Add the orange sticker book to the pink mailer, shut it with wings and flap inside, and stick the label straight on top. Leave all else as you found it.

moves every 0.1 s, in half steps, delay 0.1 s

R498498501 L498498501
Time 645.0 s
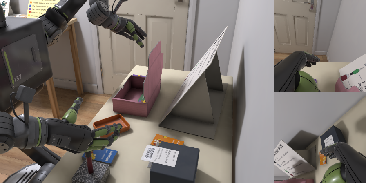C530 R476592377540512591581543459096t515488623i521606624m504606625r487607622l472604602e372618338 L505588501569572493489500401096t515512623i521394624m504394625r487393622l472396602e457532548

hold
Li501500500r500511501l500502501
Li502500500m501500500r500542494l502524507
Li502500500m502500500r502563467l506554496
Lr503551448l507561468
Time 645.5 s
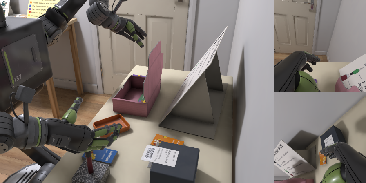C530 R476592377540512591581543459096t515488623i521606624m504606625r487607622l472604602e372618338 L504588501569572493489500401096t515512623i522395624m505394625r487423620l473411608e457531548

Lr502523457l505538455
Ll501510466
Ll500499484
Lr500500498
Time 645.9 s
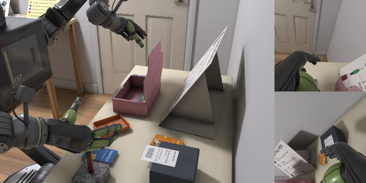C530 R476592377540512591581543459096t515488623i521606624m504606625r487607622l472604602e372618338 L504588501569572493489500401096t515512623i523394624m506394625r490461571l478461564e457531548

Lr500499496l501500496
Ri501500500r500489501l500498501 Lr500500498
Ri502500500m501500500r500458494l502476507 Lr500500498
Ri502500500m502500500r502437467l506446496 Lr500500499
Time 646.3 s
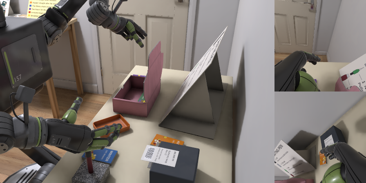C530 R476592377540512591581543459096t515488623i522605624m504606625r487599622l472602603e372618338 L504588501569572493489500401096t515512623i523394624m506394625r490460568l479461559e457531548

Rm502500500r503450448l507439468
Rr502477457l505462455
Rl501489465
Rl500500486
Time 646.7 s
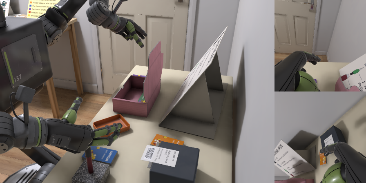C530 R476592377540512591581543459096t515488623i523606624m506606625r490540572l479538570e372618338 L504588501569572493489500401096t515512623i523394624m506394625r490460567l479461559e457531548

Rr500500498l500501494
Rr500500498
Rr500500498 L500502500496498500500
Rr500500498 L499504498491496500500
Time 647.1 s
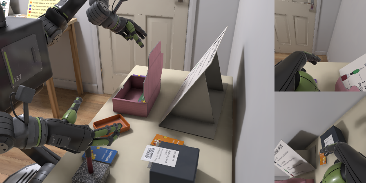C530 R476592377540512591581543459096t515488623i523606624m506606625r490539569l478539560e372618338 L504588501569572493490500401096t515512623i523394624m506394625r490460567l479461559e457531548

R501498502 L497506495485492501500
L497508490478490500500e501502502
Rr500501499 L496512488471486501500e499502503
L495514485467482501500e502504504
